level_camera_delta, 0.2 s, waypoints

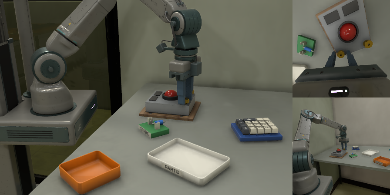R 109 335 935, 1 100 0, 58 -1 82, 35. Camera 396, -1 33 94, 100 3 0

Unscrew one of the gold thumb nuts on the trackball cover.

R500500499500500500500
